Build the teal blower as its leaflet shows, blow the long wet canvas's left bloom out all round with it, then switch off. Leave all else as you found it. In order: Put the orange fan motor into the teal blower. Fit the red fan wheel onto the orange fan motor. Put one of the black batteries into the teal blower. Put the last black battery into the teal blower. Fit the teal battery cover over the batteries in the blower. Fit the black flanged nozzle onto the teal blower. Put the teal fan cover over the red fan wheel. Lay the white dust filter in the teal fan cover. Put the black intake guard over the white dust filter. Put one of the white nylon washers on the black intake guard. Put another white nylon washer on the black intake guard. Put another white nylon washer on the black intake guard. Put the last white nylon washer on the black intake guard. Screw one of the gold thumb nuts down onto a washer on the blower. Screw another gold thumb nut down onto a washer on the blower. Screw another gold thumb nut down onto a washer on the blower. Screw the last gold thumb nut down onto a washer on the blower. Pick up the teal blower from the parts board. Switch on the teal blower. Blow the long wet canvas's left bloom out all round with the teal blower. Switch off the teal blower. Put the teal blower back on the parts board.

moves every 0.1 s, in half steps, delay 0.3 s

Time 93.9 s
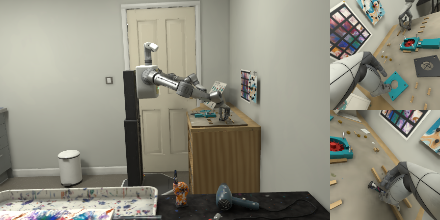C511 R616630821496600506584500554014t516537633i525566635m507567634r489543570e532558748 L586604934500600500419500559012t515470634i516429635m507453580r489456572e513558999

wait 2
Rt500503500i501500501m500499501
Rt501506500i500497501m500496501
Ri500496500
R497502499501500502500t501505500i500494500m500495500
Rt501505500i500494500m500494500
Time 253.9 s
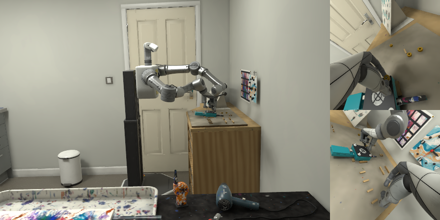C511 R583604809500600500583500556006t517535622i518567624m507547580r490544571e503561730 L606624880500600500503500400002t518462622i519436623m507451568r489454560e568523912

L497498503498608501500t499493498
L499498503498608501500t499493498
L498498501500608500500t499492498
L498498501500610500500t499492497e495466553
L496498499499608503500t499492497
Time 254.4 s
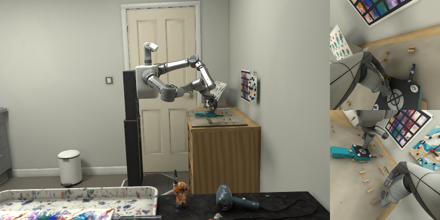C511 R583604809500600500583500556006t517535622i518567624m507547580r490544571e503561730 L606624881501600500422501437002t518462622i519436624m507451568r489454560e567510919

L496498499499608503500t500492497
L496498501498584501500t500491498i501506497
L494498502498540501500t500491498
Lt499492498
Lt499493497
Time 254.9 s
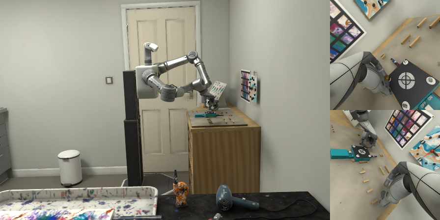C511 R584604809500600500583500556006t517535622i518567624m507547580r490544571e502561730 L607624881501600501406500534003t517463622i519437623m507451568r489454560e565502934

Lt499493497
Lt499493498
Lt500497500i501503499
Lt500500501i500499500
Lt500501500
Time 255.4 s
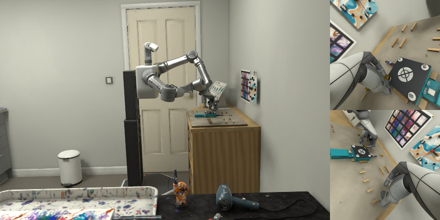C511 R583604809500600500583500556006t517535622i518567624m507547580r490544571e502561730 L607624881501600500414500551002t518462622i519436623m507451568r489454560e565501936

hold
Lt500501499i500500499
Lt500502499i500499499
Lt499504499i499496499
Lt499504500i499496500
Lm500500501r500501501
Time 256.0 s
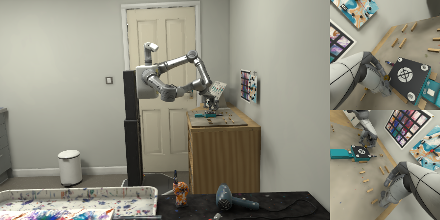C511 R584604809500600500583500556006t517535622i518567624m507547580r490544571e502561730 L607624881500600500414500550005t517464623i519434624m507451568r489454560e565501936

L497498503500498500500i500500501m500501506r500502505
L499498503500468500500r500503507
L498500501498424501500m500500506r500502507
L496500499500398500500m500500506r500501506
L494498500502392499500m500501506r500500504
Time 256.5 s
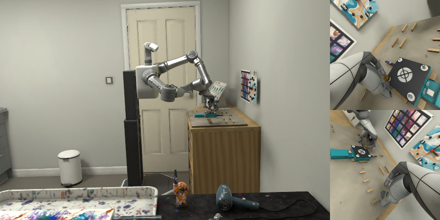C511 R584604809500600500583500556006t517535622i518567624m507547580r490544571e502561730 L607624881500600500412500547011t517468622i518430624m507452571r489455563e565501936

L494498500500392500500
L496500499500392500500
L496500499502392499500e505552441
L496500499502390499500
L497498499500392500500
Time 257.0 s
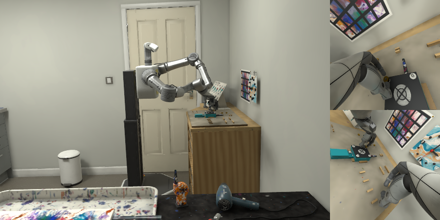C511 R584604808500600500583500556006t517535622i518567624m507547580r490544571e502561730 L606624880500600499410500456010t517468622i518431624m507453580r489457571e567508926

L497500499498392501500
L498500501500392500500
L498500501501392502500
L498498501498394501500
L498500501498394501500
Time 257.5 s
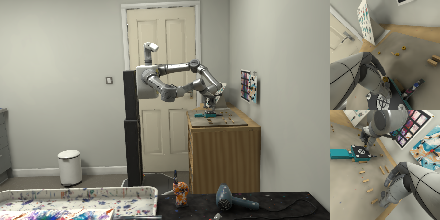C511 R584604809500600500583500556006t517535622i518567624m507547580r490544571e503561730 L606624880501600500491500400010t517468622i518431624m507453580r489457571e568523915

L501500502500392500500
L501500504500392500500
L499500504497394499500
L498500505497394499500
L498498507498392501500i500501499
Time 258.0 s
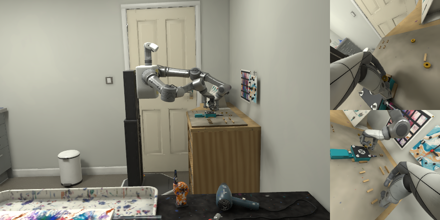C511 R584604809500600500583500556006t517535622i518567624m507547580r490544571e503561730 L607624879500600501580500440010t517468622i518431624m507453580r489457571e568542913

L500498506498392501500e507504595
L500498506497392499500
L498498505497392499500
L498498505497392499500
L498498505497394499500
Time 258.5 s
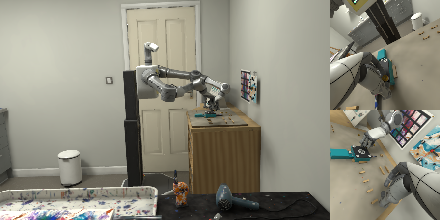C511 R584604809500600500583500556006t517535622i518567624m507547580r490544571e502561730 L607624879500600501593500537011t517468622i518430624m507453580r489457571e570548931

L498496505497392497500
L496496506497392497500i500502500
L495498504497392497500
L494498500497394497500
L490498497497400497500i500501500
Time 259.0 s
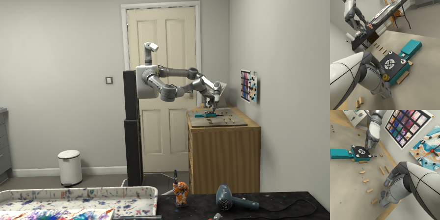C511 R584604809500600500583500556006t517535622i518567624m507547580r490544571e502561730 L608625880500600502517498599011t517468622i518430624m507453580r489457571e566543963

L490494497497410499500i500499500e512338361
L496490499499420498500i500499500e502376356
L503494509502434495500e496438408
L501500515502448495500e498476450
L496502514503456497500e499488460
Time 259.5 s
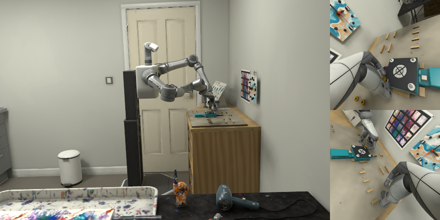C511 R584604809500600500583500556006t517535622i518567624m507547580r490544571e502561730 L606624879498600498431500573010t517468622i518431624m507453580r489457571e566511953

L496500508504458499500e500492458
L494498502504464499500
L494498500503480497500e501500478
hold
hold
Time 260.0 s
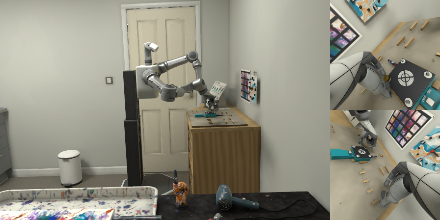C511 R584604809500600500583500556006t517535622i518567624m507547580r490544571e503561730 L607624881499600499406500533010t517468622i518430624m507453580r489457571e565502938

L498498505500502500500
hold
hold
Lt500497500i500503500
Lt501495500i500505500
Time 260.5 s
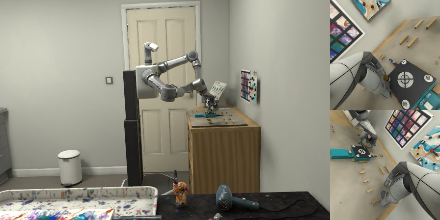C511 R584604809500600500583500556006t517535622i518567624m507547580r490544571e502561730 L606624881500600500404500528010t517468622i518430624m507453580r489457571e565501935

Lt501495500
Lt501495500i501505500
Lt500499500i500501500
Lt500497499i500504498
Lt500494497i501507496m500500497r500500497
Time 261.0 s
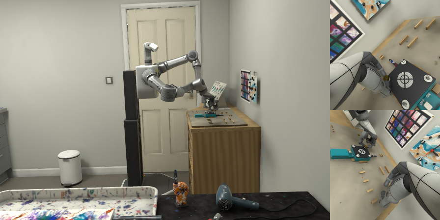C511 R584604809500600500583500556006t517535622i518567624m507547580r490544571e502561730 L606624881500600500404500528004t517464623i518434624m507453580r489457571e565501935

Lt501492497i502508496
L498498501500516500500t500492498m500500496r500500497
L499498498500558500500t500492498m500500497r500500497
L500498500498594501500t501492498m500500497r500500497
L499500504498608501500t501492497m500500497r500500497
L499500504500608500500t501492497m500500497r500499497
L501498504500608500500
L501498504498608501500t501493498m500500497r500499497
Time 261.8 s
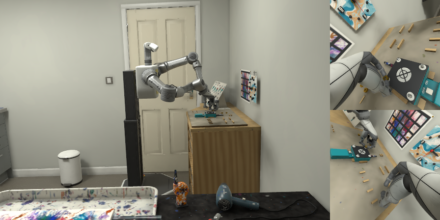C511 R584604809500600500583500556006t517535622i518567624m507547580r490544571e502561730 L607624880500600500429500570003t517463622i519435623m507453574r489457566e566512955

L501498504499608503500
L500498500499608503500t501493498i501508497m500499497r500499498
L500498500499608503500
L498498501501608502500
L498498501501608502500t500494498m500499499r500498499
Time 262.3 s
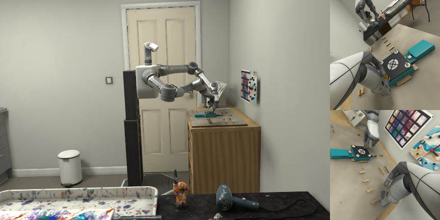C511 R583604809500600500583500556006t517535622i518567624m507547580r490544571e502561730 L607624880501600501513499599002t518462622i519434623m507453570r489455562e566531962

L498498501502608499500
L496498501502608499500
L496498501502608499500
L496498501504608499500
L496498501504608499500
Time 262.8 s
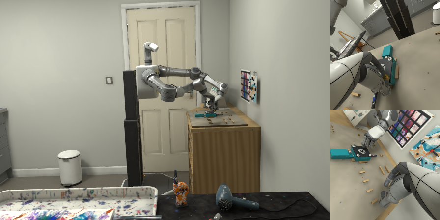C511 R583604809500600500583500556006t517535622i518567624m507547580r490544571e502561730 L607625879501600499591500541003t518461622i519433624m507451568r489453560e570542936

L497498503504608499500e490470427
L497498503504610499500
L496498506502610499500e495450474
L498498507502608499500
L498498507502608499500e501456510
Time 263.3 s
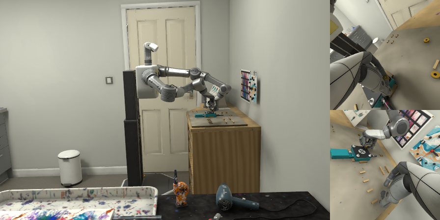C511 R583604809500600500583500556006t517535622i518567624m507547580r490544571e503561730 L606625879501600499577499437003t518462622i519434624m507451568r489453560e568536911

L499496504502610499500
L501496504500608500500
L499498504500606500500
L499498504502608499500
L499498504502608499500
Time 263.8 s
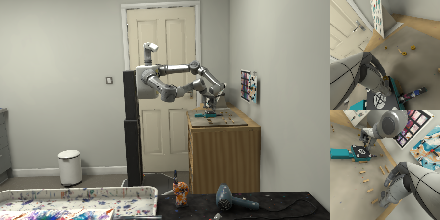C511 R583604809500600500583500556006t517535622i518567624m507547580r490544571e503561730 L606625880500600500495500400004t517463622i519435623m507451568r489453560e568524913

L499498504500606500500
L499498504498606501500
L499498504498608501500e495464554
L499498504500608500500
L499498504500606500500
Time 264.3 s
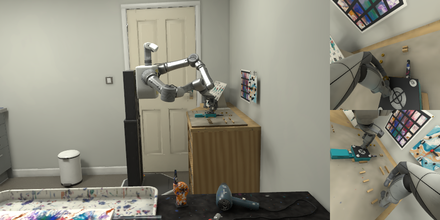C511 R583604809500600500583500556006t517535622i518567624m507547580r490544571e503561730 L606625880500600501413500451004t517464622i519436623m507451568r489453560e567509922

L499498504498590501500
L498498505498548501500
hold
L496498501498500501500t501495498i501506497
Lt500497499i500503499
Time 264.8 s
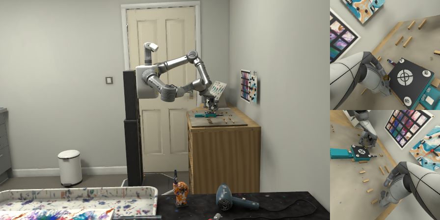C511 R584604809500600500583500556006t517535622i518567624m507547580r490544571e502561730 L607625881500600501411500545003t517463622i519435623m507451568r489453560e565502935

Lt500496499i500504498m500500501r500501501
Lt500498499i500503499
Lt500499500i500501500m500501500r500499500
Lt500501500i501500500m500500499r500499499
Li500500499
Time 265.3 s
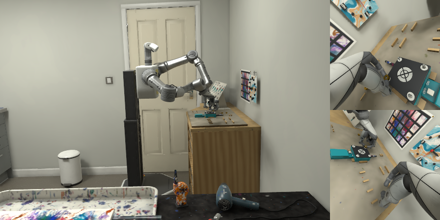C511 R584604809500600500583500556006t517535622i518567624m507547580r490544571e502561730 L607625881500600500414500550003t518462622i518435624m507451568r489453560e565502937

Lt500501500i500499500
Lt500501500
Lt500504500i500496500
Lt499505500i499495500m500501505r500502504
Lm500502508r500503507
L499498503i500499500m500501509r500501507
L499494503m500500507r500501506
L498482501m500500505r500501505
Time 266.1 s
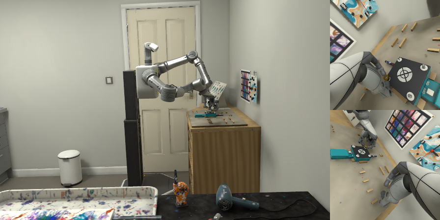C511 R584604809500600500583500556006t517535622i518567624m507547580r490544571e502561730 L606625881500600500413500550010t517467622i518430624m507452568r489453560e565502937

L496472501
L497470503r500501502e490474484
L499476503e492478484
Le497492486
hold
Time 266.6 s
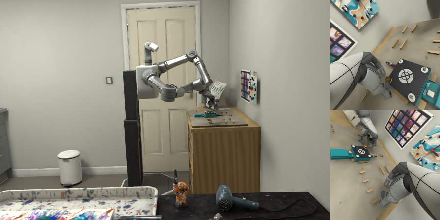C511 R584604809500600500583500556006t517535622i518567624m507547580r490544571e502561730 L607621881500600500413500550012t516469622i518429624m507453580r489456571e564497936

hold
L497498503
L497492503499498498500t500501500
L496480501499490498500
L496476501500474500500
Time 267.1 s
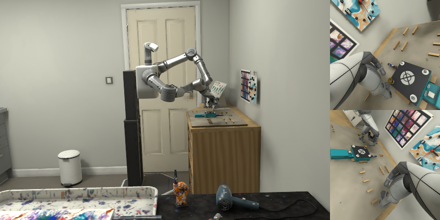C511 R584604809500600500583500556006t517535622i518567624m507547580r490544571e502561730 L607619881500600500413500550012t516469622i518429624m507453580r489457571e563495935

L498484501500444500500e502504487
L498494501500418500500
L497500503500404500500
L497500503500398500500
L496500501500396500500
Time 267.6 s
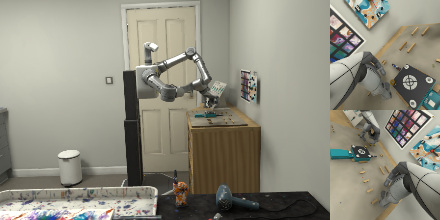C511 R583604809500600500583500556006t517535622i518567624m507547580r490544571e502561730 L607615880501600500404501529013t516470622i518429624m507453580r489457571e563494934

L498498501500394500500e508542438
L499500503500394500500
L496500501501394502500
L496500501501394502500
L499500503500396500500
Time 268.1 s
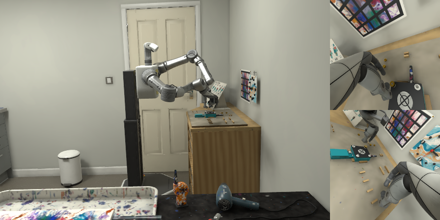C511 R584604809500600500583500556006t517535622i518567624m507547580r490544571e503561730 L607615881501600499421500439013t516470622i518429624m507453580r489457571e565501921

L499500503500396500500
L499500503500396500500
L497500503500396500500
L497500503498396501500
L499500503497396499500
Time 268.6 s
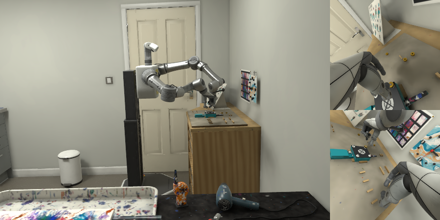C511 R584604809500600500583500556006t517535622i518567624m507547580r490544571e503561730 L607615881500600500509500400013t516470622i518429624m507453580r489457571e567518913

L499500504499396498500
L498500505498396501500e505544540
L498500505498394501500
L498500505497394499500
L498500505497396499500
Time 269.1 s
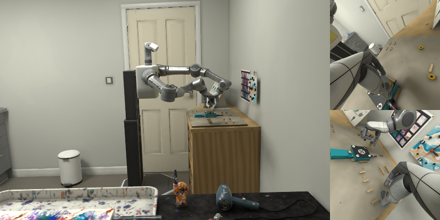C511 R584604809500600500583500556006t517535622i518567624m507547580r490544571e502561730 L607615880501600501588500452013t516470622i518429624m507453580r489457571e569534917

L498500505497394499500
L498498505497394499500e493482610
L498498505497394499500
L499498503496394499500
L499498503496394499500
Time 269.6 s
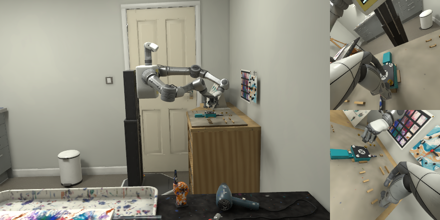C511 R584604809500600500583500556006t517535622i518567624m507547580r490544571e502561730 L607615880501600501588499547013t516470622i518429624m507453580r489457571e570536941

L497498503497394499500
L497496503497394497500
R498498501 L498496501497394497500
L497496499497396499500
L499496509499402498500
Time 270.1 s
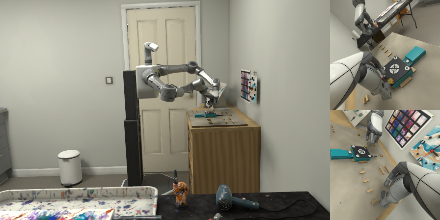C511 R584604809500600500583500556006t517535622i518567624m507547580r490544571e502561730 L606615881499600501498499600013t516470622i518429624m507453580r489457571e564522967

L506496536501416496500e491412429
L513496569502436495500e487458487
L517500606503460497500e483496556
L519500624501476497500e475520601
L521500630499480498500e467530613
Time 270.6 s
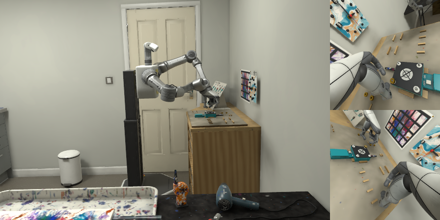C511 R584604808500600500583500556006t517535622i518567624m507547580r490544571e502561730 L607615882499600499426500567013t516470622i518429624m507453580r489457571e563500953

L520500626502482499500e461534608
L519498618502482499500e458534599
L516504602502484499500e462538581
L512518572500490500500e474542555
L505534540500494500500e490550533
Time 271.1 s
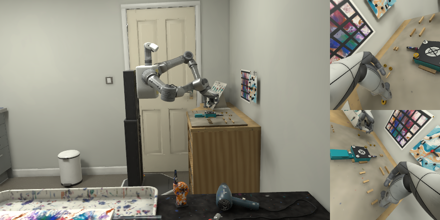C511 R584604809500600500583500556006t517535622i518567624m507547580r490544571e502561730 L613615914500600499410500545013t516470622i518429624m507453580r489457571e554503978

L503542516e503556516
L501538504e506544506
Le504522501
L496502499
hold
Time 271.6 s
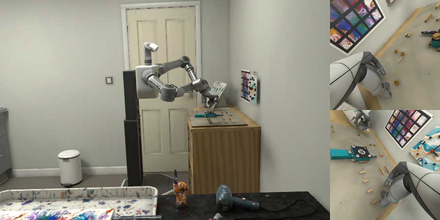C511 R584604809500600500583500556006t517535622i518567624m507547580r490544571e502561730 L616622931499600500407500536013t516470622i518429624m507453580r489457571e548515993

hold
hold
hold
L499500498
hold
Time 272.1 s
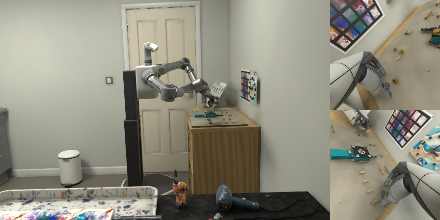C511 R584604809500600500583500556006t517535622i518567624m507547580r490544571e502561730 L616624931500600500407500536013t516470622i518429624m507453580r489457571e548518993

hold
hold
L496512495
L495526491
L493532492
L494528494499500498500
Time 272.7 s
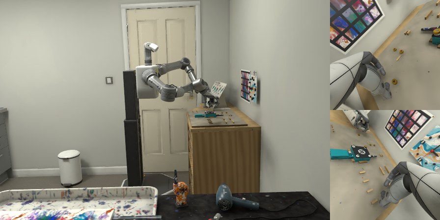C511 R584604809500600500583500556006t517535622i518567624m507547580r490544571e502561730 L616625931500600500407500536013t516470622i518429624m507453580r489457571e549519993

L496522495
L497516499
L498514501
L496514501
L497508499
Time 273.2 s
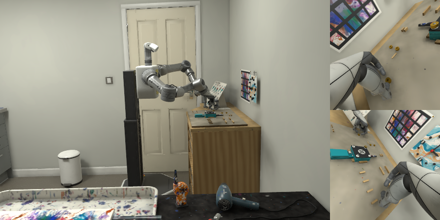C511 R584604809500600500583500556006t517535622i518567624m507547580r490544571e502561730 L615632929500600500407500536013t516470622i518429624m507453580r489457571e550526993

Le509498489
hold
hold
Lt500498500i500502500
Lt501495500i500505500
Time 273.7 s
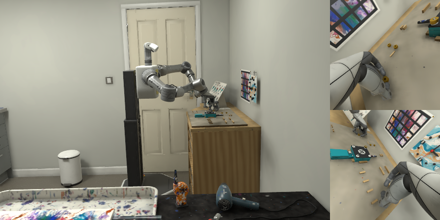C511 R584604809500600500583500556006t517535622i518567624m507547580r490544571e502561730 L616635929500600500407500537013t516470622i518429624m507453580r489457571e550528992

L499498503i500505500
Lt501495500i501505500
Lt501495500i501505500
Lt500498500i500503500
Lt500497499i500503498
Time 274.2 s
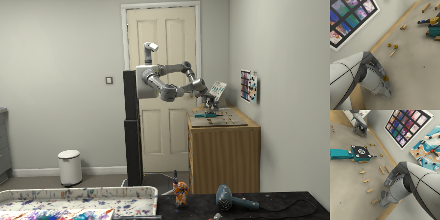C511 R584604809500600500583500556006t517535622i518567624m507547580r490544571e502561730 L616635929500600500407500536006t517466622i518433624m507453580r489457571e551527992

Lt501495498i501506497m500500497r500500497
Lt501492497i502508496
Lt500492497i501507497m500500496r500500497
Lt501492498i501507497m500500497r500500497
Lt501492498m500500497r500500497
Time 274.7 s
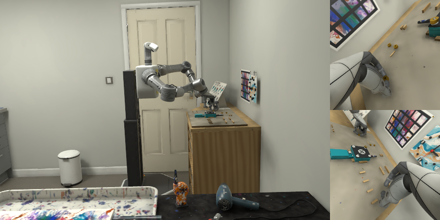C511 R584604809500600500583500556006t517535622i518567624m507547580r490544571e502561730 L616635929500600500407500536004t517464622i519436624m507453578r489457570e551528992

Lt500492498m500500497r500500497
L498494501t501492498m500500497r500499497
L498478501
L498458501t501492497m500500497r500499497
L495442498
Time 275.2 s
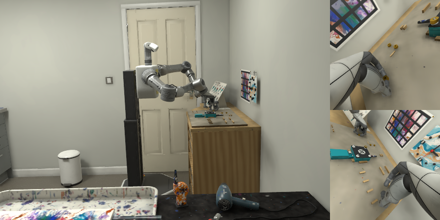C511 R584604809500600500583500556006t517535622i518567624m507547580r490544571e502561730 L616635929500600500407500536003t517463622i519436623m507453573r489457565e551528992

L493434492t501492497m500500497r500499498
L487442481500494500500e497460492
L478456465500488500500t500493498m500499498r500499499e502476489
L462476437501480502500e520494472
L449488414503472501500e539504447
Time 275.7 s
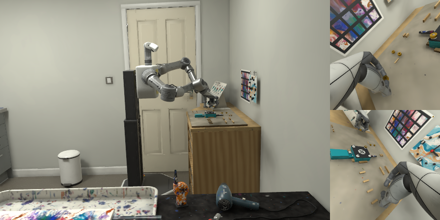C511 R584604809500600500583500556006t517535622i518567624m507547580r490544571e502561730 L615622927501600499407501536003t517463622i519436624m507453569r489455561e549518993

L441496402502468499500e551510426
L440500398500468500500e553512414
L439500396500468500500e555514401
L441500400502470499500e552516392
L445498407502472499500e544516392
